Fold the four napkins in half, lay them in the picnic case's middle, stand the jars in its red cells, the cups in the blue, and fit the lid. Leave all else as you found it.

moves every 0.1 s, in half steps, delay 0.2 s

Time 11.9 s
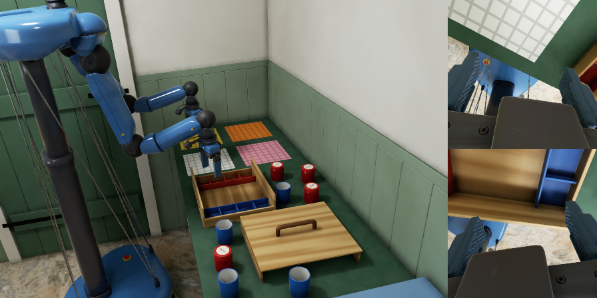C526 R470691593500600500552500415094e394656596 L447689693500600500552500414094e368643690

hold
E510502
E536509
E568516
E594523
E603525
E592522
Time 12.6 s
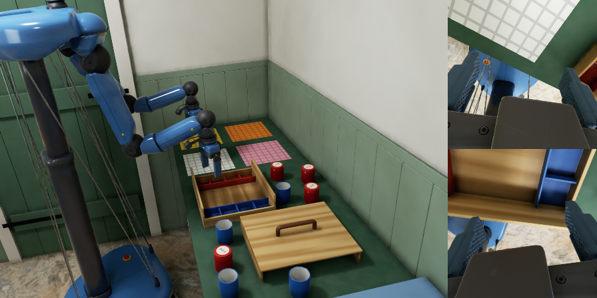C526 R470691593500600500552500415094e394656596 L447689693500600500552500414094e368643690

E563515
hold
hold
hold
hold
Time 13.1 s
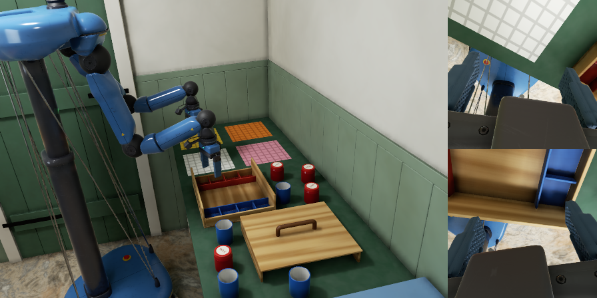C526 R470691593500600500552500415094e394656596 L447689693500600500552500414094e368643690

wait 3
B502500499
B506501498
B511501496
B517502494
B522503492
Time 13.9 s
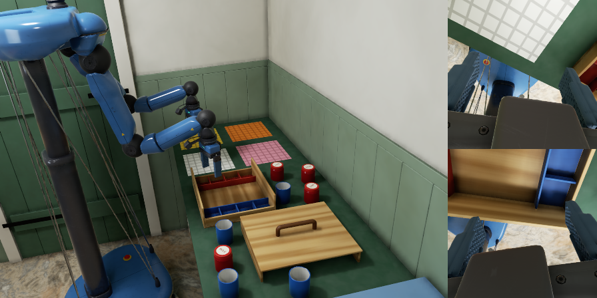C526 R470691593500600500552500414094e394656596 L448689693500600500551500414094e369643691

B525503491
B528503490
L500500500 B531503489
B533504488
B534504488
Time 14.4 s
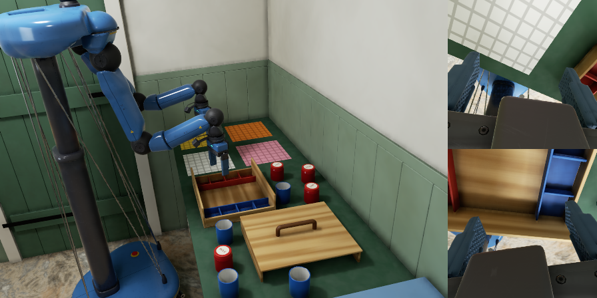C526 R480691597500600500549500413094e406656603 L461689697500600500548500413094e384643699

B534504488
B534504488
B533504488
R498498499 B532503488
B529503489
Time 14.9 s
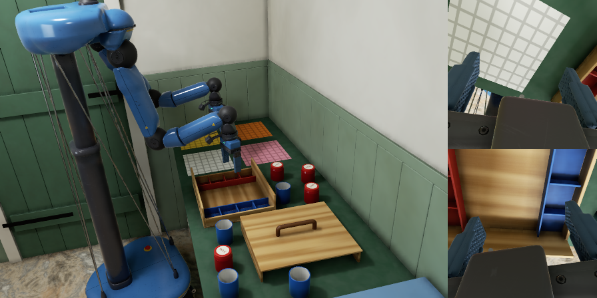C526 R494691602500600500545500410094e419656611 L479689702500600500544500410094e402643708

B526503491
B522503492
B518502494
B513501495
B508501497
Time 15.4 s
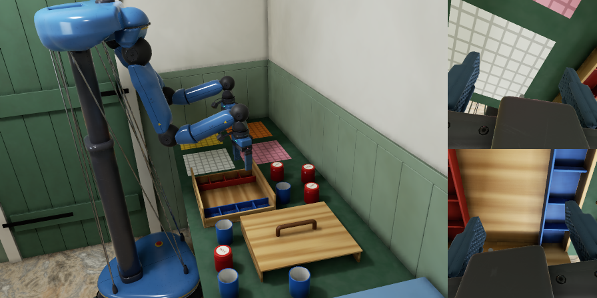C526 R504691604500600500541500409094e429656616 L494689706500600500541500409094e416643713

hold
hold
hold
hold
hold
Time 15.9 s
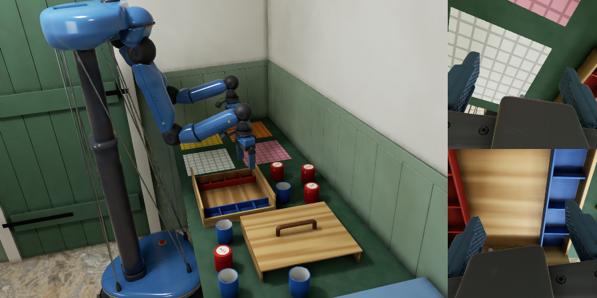C526 R506691605500600500541500409094e431656617 L496689706500600500540500408094e418643714

hold
R499500506500498500500 L499502502500504500500
R493500510500496500500 L492502503500508500500
R489498515500492500500 L487502505500512500500
R487498520500490500496 L483504508500516500496
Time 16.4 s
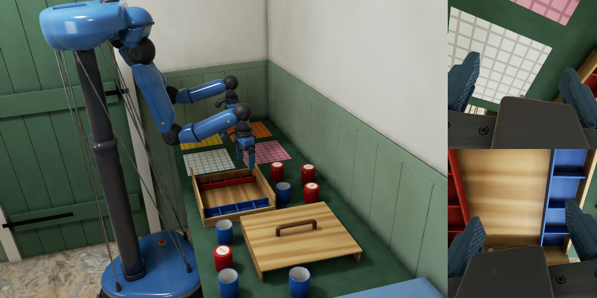C526 R506691606500600500541500409094e430656617 L496689706500600500538500408094e417644714

R483500528500486500500 L481506509500522500500
R481500533500484500494 L477508512500526500494
R480500541500480500500 L475510513500530500500
R475502546500478500500 L472512514500534500500
R473504547500478500500 L469512515500536500500
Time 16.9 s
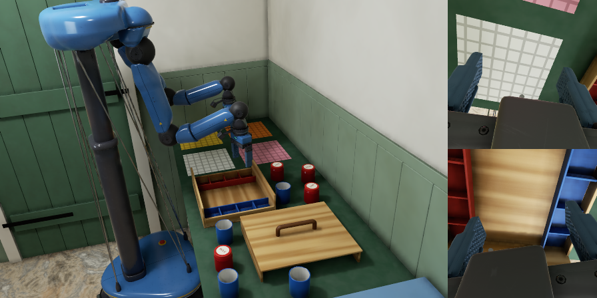C526 R502691613500600500552500415094e425657619 L491691709500600500519500402088e412647716

R472502549502476501500 L469510515500536500495
R471502551502476501495 L469510515500536500500
R473504551500476500493 L469512515500534500500
R472504553500474500500 L471512516500534500500
R472504553502474501500 L469512515502536501496
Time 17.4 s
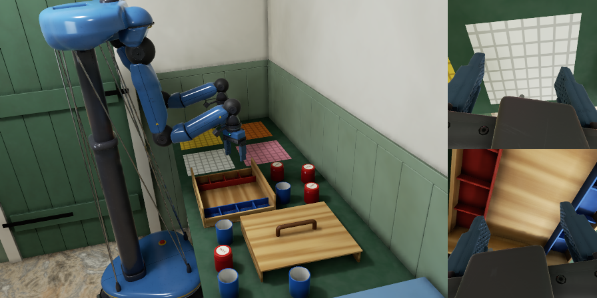C526 R494692626500600500570500429081e418658621 L483694713500600500485500401083e403651717

R469506554502474501500 L469510515502536501500
R469506554500474500497 L472510514500536500500
R469506556500474500500 L469512515500534500500
R470506557502472501500 L469512515500534500497
R469506556502472501500 L469510515500536500500
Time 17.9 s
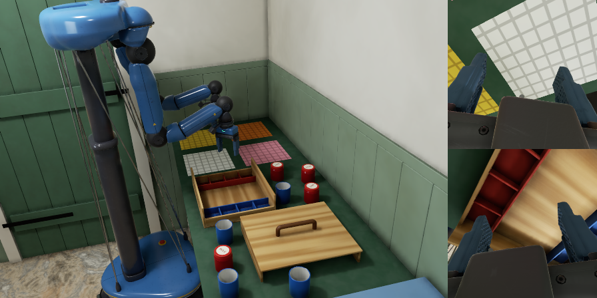C526 R486693641500600499586500449078e412658621 L475697717500600500453500412079e395654719

R469508556500472500496 L469512515500536500500
R468508558500472500500 L471512516500534500500
R467510560502472501500 L471512516499534502497
R466512562502472501500 L470510513500536500500
R468516562502470501500 L470510513500536500500
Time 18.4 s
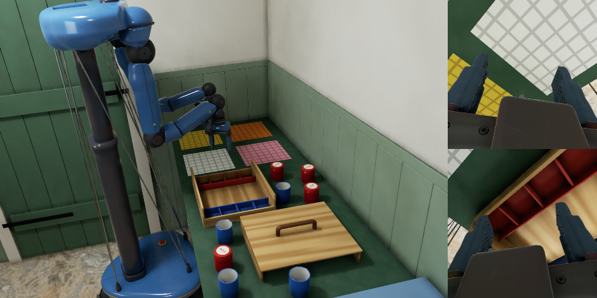C526 R477696657500600499596500473074e410658620 L466701721500600500426500432073e387656720

R467520564502470501500 L469512515502536501500
R465522563500470500497 L471512516502534501500
R467522560500470500500 L475510513500532500500
R470522552502474501496 L477508512500528500497
R476518544502480501500 L480506511500522500500
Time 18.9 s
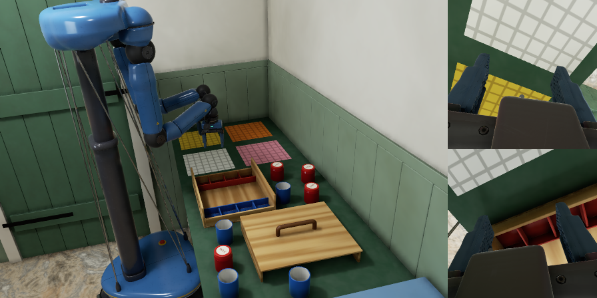C526 R468701675500600499600500502074e412658621 L458704725500600500408500461073e379658720

R480514535502482501500 L483504508500518500500
R486510527500486500500 L487504505500514500500
R489506519500492500500 L492504503500510500500
R493504510
hold
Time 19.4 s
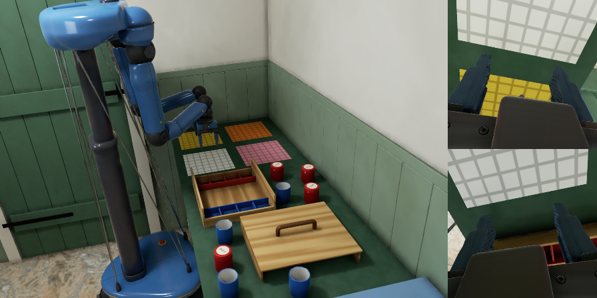C526 R462705685500600499598500519070e413658623 L454705727500600500402500479070e375658720

hold
hold
hold
hold
R500510500500498500500 L500510500
R500520500 L500520500
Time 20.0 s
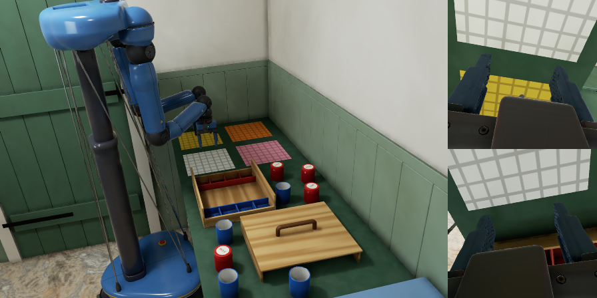C526 R462705686500600500598500520070e413658623 L453706727500600500402500480070e375658720

R500532500 L498532499
R500542500 L498542499
R500554500 L500556500
R500564500 L500564500
R501568498 L500566500
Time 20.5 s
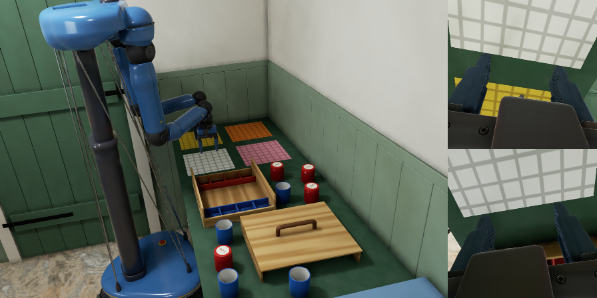C526 R462716686500600500598500520070e413658623 L453716727500600500402500480070e374658720

R500566500 L500566500
R500556500 L500558500
R500546500 L500546500
R500534500 L500534500
R500524500 L498524499500502500500
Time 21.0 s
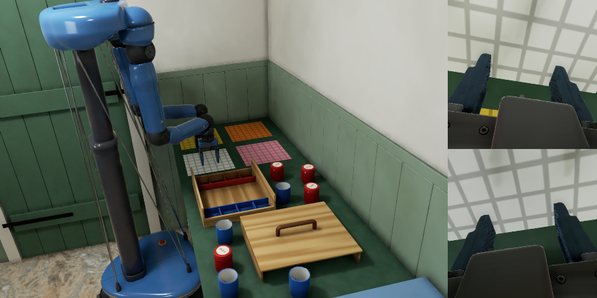C526 R462732686500600500598500520070e414658624 L453733727500600500402500480070e376658720

R500512500
L500502500
hold
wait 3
R500502500
R500504500 L500502500
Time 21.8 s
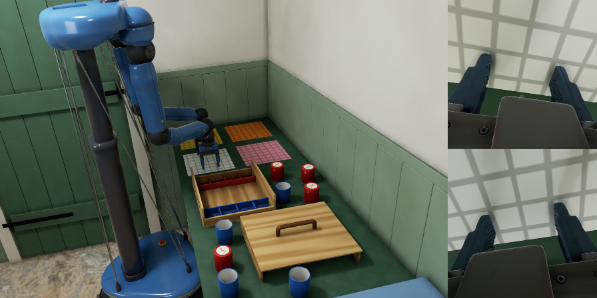C526 R462736686500600500598500520070e414658625 L453736727500600500402500480070e376658720

R500504500 L500506500
R500504500 L500506500
R500504500 L498506499
R500504500 L498504499
R500506500 L500502500
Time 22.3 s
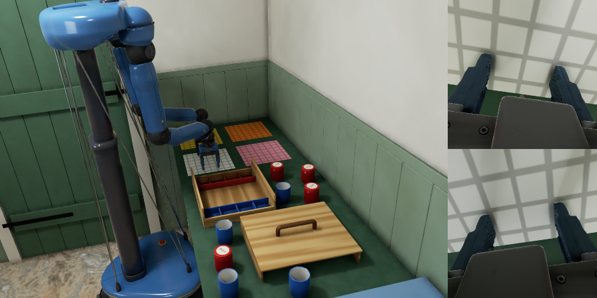C526 R462737686500600500598500520070e415658625 L453737727500600500402500480070e377658720

R498506499 L500502500
R498504499
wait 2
L500502500
L500504500
hold
R498506499
hold
R498504499
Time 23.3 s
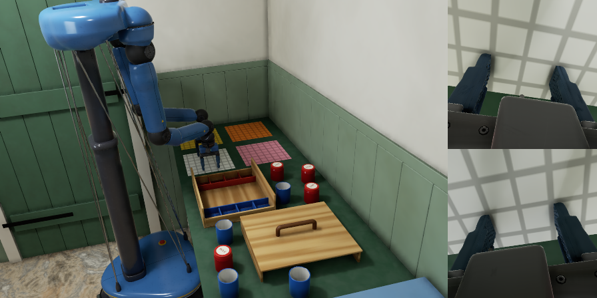C526 R462738686500600500598500520070e415658625 L453738727500600500402500480070e377658720

R498504499500500500490 L499506502500500500490
hold
L500504500
R498506499
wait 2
R500504500500500500490 L500504500500500500490
hold
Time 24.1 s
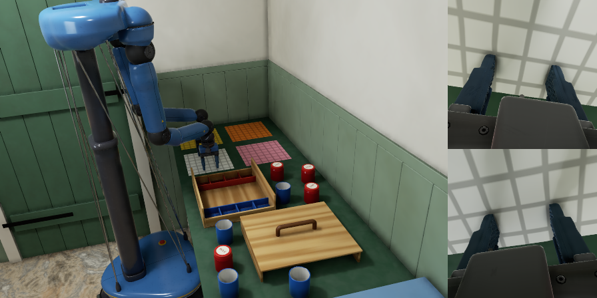C526 R462738686500600500598500521061e415658625 L453738727500600500402500480061e377658720

R501504498500500500497 L499506502500500500497
hold
R500506500500500500490 L500504500500500500490
hold
hold
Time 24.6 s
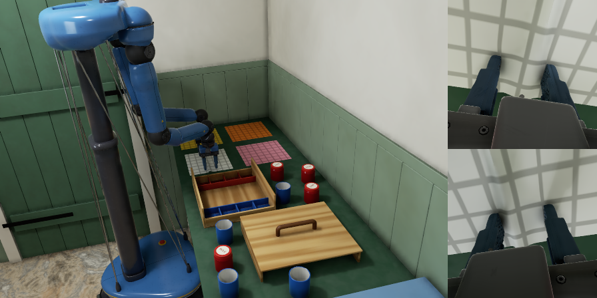C526 R462738686500600500598500521042e415658625 L453738727500600500402500480042e377658720

L502506501
R501504498500500500490 L502506501500500500490
hold
L499504502
R500506500
R500506500500500500490 L500504500500500500490
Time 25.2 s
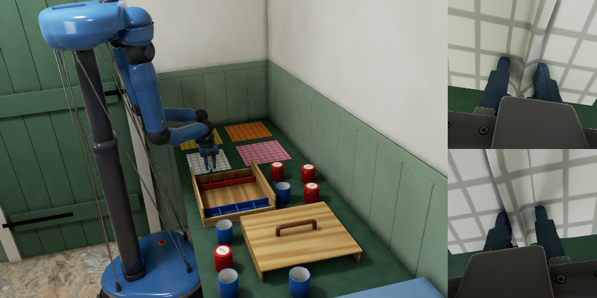C526 R462738686500600500598500521030e415658625 L453738727500600500402500480030e377658720

hold
R501506498 L502506501500500500497
hold
hold
hold
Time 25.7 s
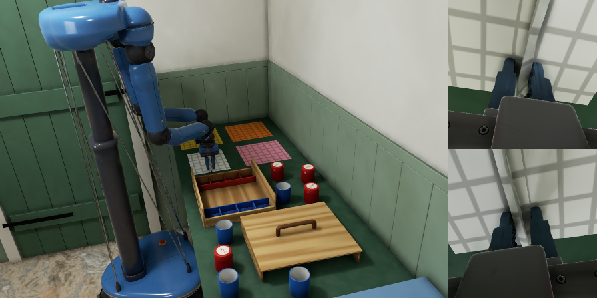C526 R462738686500600500598500521021e415658625 L453738727500600500402500480019e377658720

R501504498500500500490 L502506501500500500491
hold
R501506498
L499504502
R501506498500500500497
R502500501 L502500501
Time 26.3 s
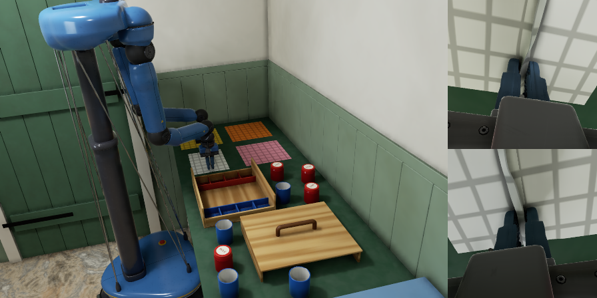C526 R462738686500600501598500521012e414658625 L453738727500600500402500480010e377658720

hold
hold
hold
hold
R500500500500500500503
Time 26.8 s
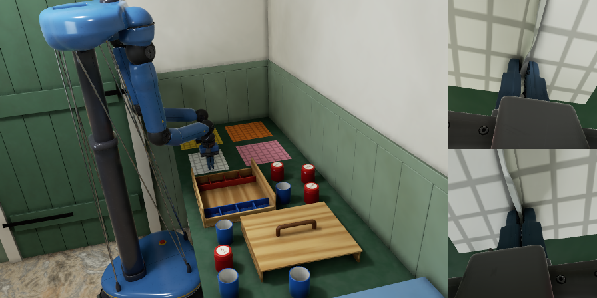C526 R462738686500600501598500520007e414658625 L453738727500600500402500480009e377658720

R500500500500500500495 L500500500500500500495
L500500500500500500495
L500500500500500500495
R498500499500500500495
R500500500500500500495
R500500500
hold
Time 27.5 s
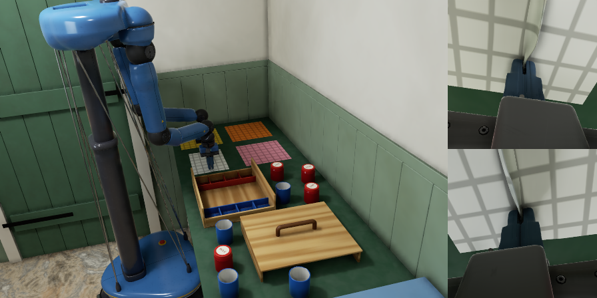C526 R462738686500600501598500520002e414658625 L453738727500600500402500480002e377658720

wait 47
R500494500 L500494500
R500488500 L500488500
R500480500 L498480499
R498472499 L498472499
R498464499 L501466498
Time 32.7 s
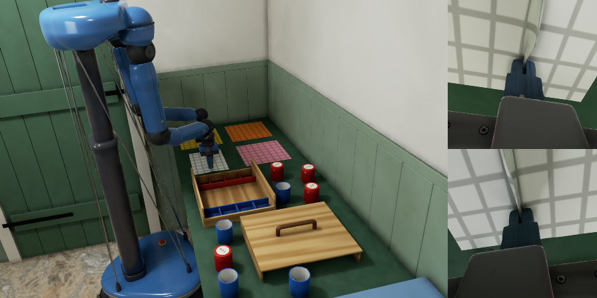C526 R462736686500600501598500520002e414658624 L453736727500600500402500480002e376658720

R499460497 L501460498
R501454498 L500452500
R500448500 L500448500
R502444501498502499500 L505446502501500498500
R506444501499506497500 L512444503502504496500
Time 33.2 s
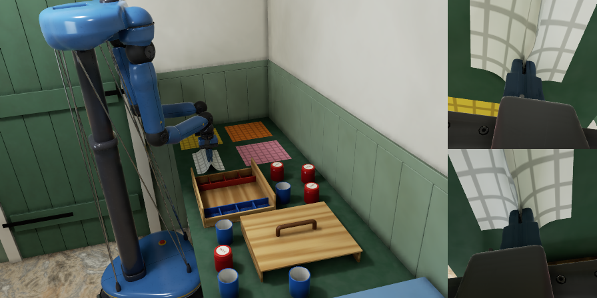C526 R462723686500600501598500520002e413658623 L453723727500600500402500480002e374658720

R510444502501508494500 L518444504500508496500
R510448502501510492500 L524446504501508494500
R512454503501510492500 L528452506501510492500
R514460504501510494500 L529458504501510492500
R514464504501510494500 L531464505501510492500
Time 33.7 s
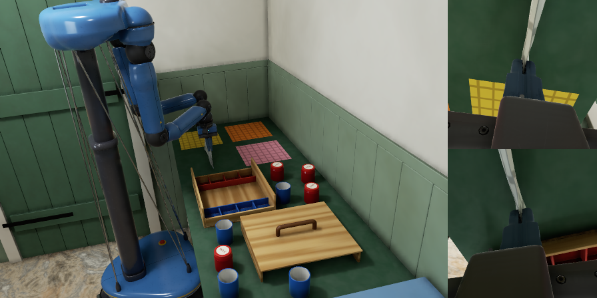C526 R464709686506600501599494513002e413658622 L459708728506600501401506487002e376658720

R514466502500510491500 L531468505501512494500
R516468503500512491500 L531468503499512493500
R518468504500512491500 L534468502500512491500
R516470503499514493500 L537470501500512491500
R519470502499514493500 L539470502500514491500
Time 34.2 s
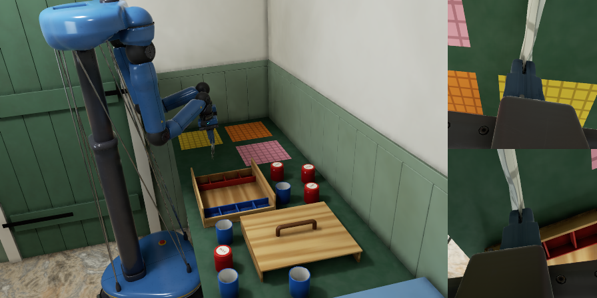C526 R469699687513599500599487503002e414658624 L467699729513599500401513498002e382657721

R521470503500514491500 L539470500500514491500
R521472503498514490500 L542472499500514491500
R521474503498516490500 L545474498498516490500
R523476503498516490500 L545474498498516490500
R523476503498516490500 L547476499498516490500
